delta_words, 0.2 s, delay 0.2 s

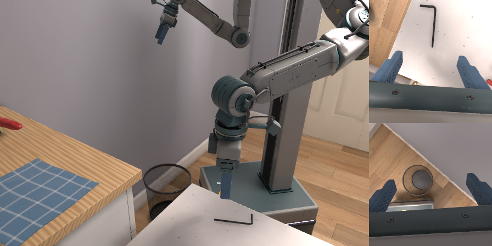R -120 311 1463, -42 90 -7, -18 0 98, 110. L 100 440 564, 0 100 0, -18 0 -98, 85. Camera 1312, 0 46 89, 100 -1 0

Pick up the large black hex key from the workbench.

R down 41 L down 41 tipaway 0
